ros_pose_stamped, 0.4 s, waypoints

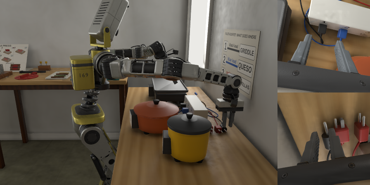R 532 -477 48, 0 0 -100, -95 30 0, 19. L 418 -159 197, 48 -17 -86, -34 -94 0, 44. Base. Camera -186 -1263 504, 32 90 -29, 94 -34 -1
right_pose: {position: {x: 0.5320, y: -0.4771, z: 0.0475}, orientation: {x: 0.591, y: -0.806, z: 0.000, w: 0.003}}
right_gripper: {position: 0.0191}
left_pose: {position: {x: 0.4176, y: -0.1594, z: 0.1966}, orientation: {x: 0.950, y: -0.166, z: 0.260, w: 0.044}}
left_gripper: {position: 0.0439}
base: {forward: 0.0000, left: 0.0000, turn_left: 0.000}

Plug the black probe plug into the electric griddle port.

right_pose: {position: {x: 0.5324, y: -0.4766, z: 0.0174}, orientation: {x: 0.595, y: -0.803, z: 0.000, w: 0.003}}
left_pose: {position: {x: 0.4176, y: -0.1594, z: 0.1965}, orientation: {x: 0.950, y: -0.166, z: 0.260, w: 0.044}}
base: {forward: 0.0001, left: -0.0001, turn_left: 0.000}
